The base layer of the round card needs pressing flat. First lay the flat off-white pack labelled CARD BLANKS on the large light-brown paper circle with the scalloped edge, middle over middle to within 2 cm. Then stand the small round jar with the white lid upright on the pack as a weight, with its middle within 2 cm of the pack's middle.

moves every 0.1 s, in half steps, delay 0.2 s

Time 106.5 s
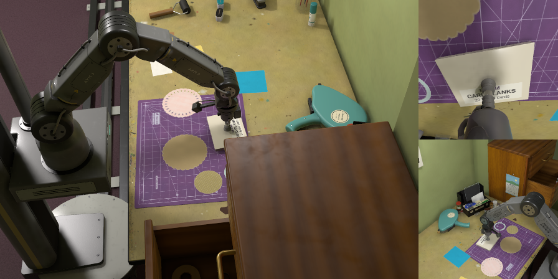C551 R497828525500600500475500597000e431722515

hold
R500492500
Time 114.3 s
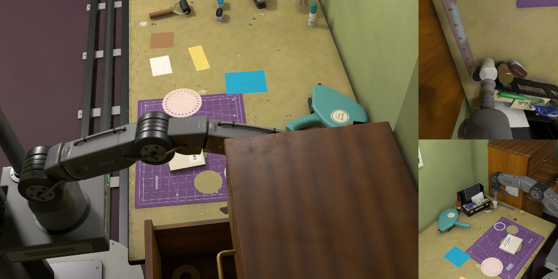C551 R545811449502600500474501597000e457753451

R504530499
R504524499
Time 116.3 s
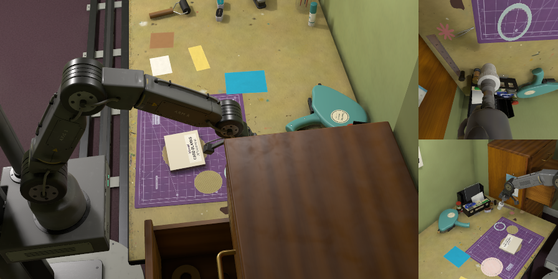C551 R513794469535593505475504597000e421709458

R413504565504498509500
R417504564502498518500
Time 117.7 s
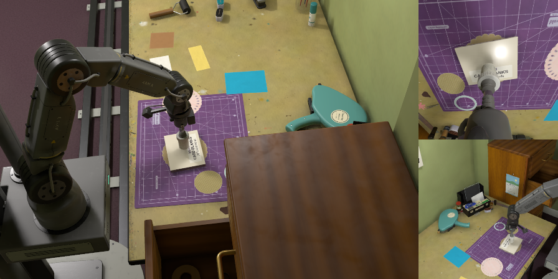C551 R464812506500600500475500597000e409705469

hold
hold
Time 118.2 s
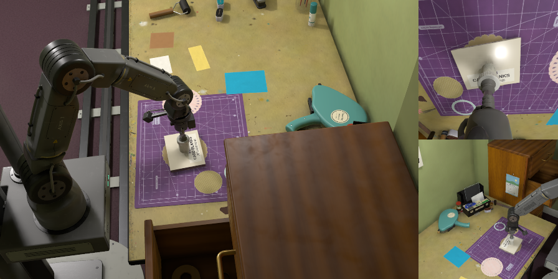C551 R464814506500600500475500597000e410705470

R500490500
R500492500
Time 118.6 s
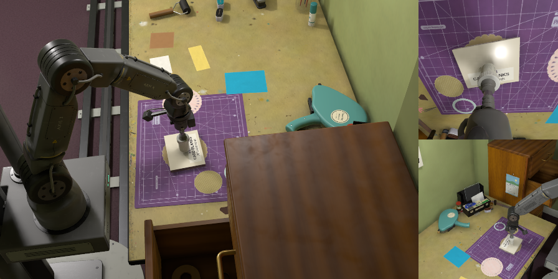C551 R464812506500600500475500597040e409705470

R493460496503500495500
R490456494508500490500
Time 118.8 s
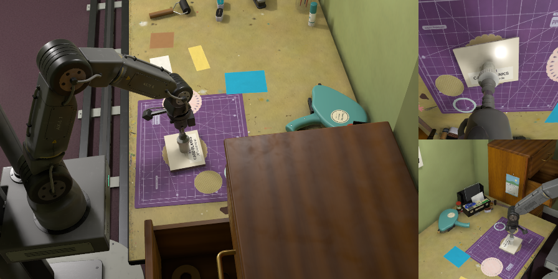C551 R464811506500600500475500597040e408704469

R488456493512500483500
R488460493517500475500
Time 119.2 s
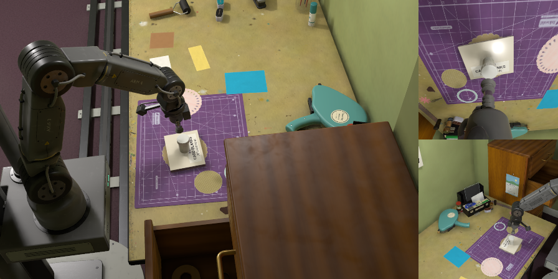C551 R461801504511599507475496597040e395699461

R490466492515500476500
R492472494514500480500
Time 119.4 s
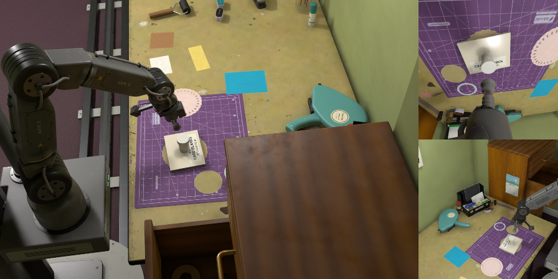C551 R460797504519597512474493596040e391698459

R495486497507500488500
R498496499
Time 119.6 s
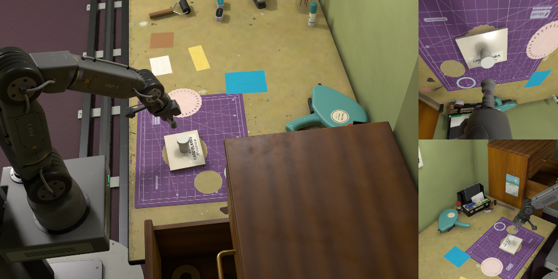C551 R459793502530594519473489596040e382697454

hold
hold
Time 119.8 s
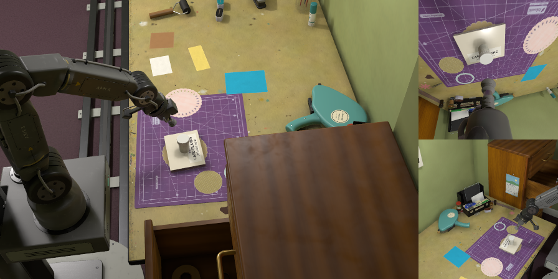C551 R458792502533592521473488595040e381697453

hold
hold
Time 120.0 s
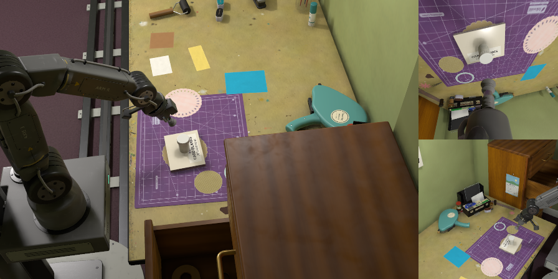C551 R458792502533592521473488595040e381697453

hold
hold
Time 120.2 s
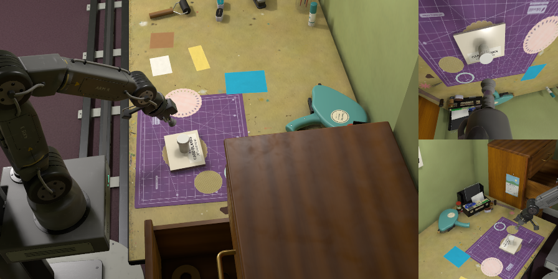C551 R458792502533592521473488595040e381697453

hold
hold
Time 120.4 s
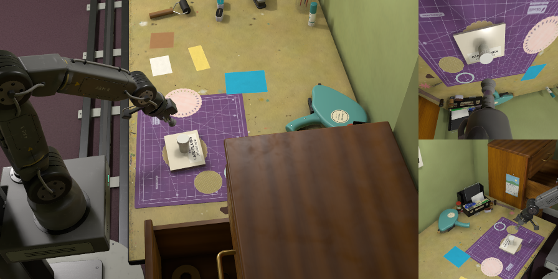C551 R458792502533592521473488595040e381697453

hold
hold
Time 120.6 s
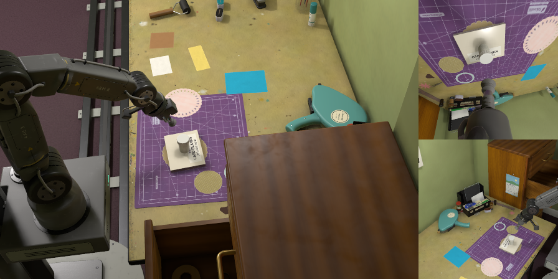C551 R458792502533592521473488595040e381697453

done
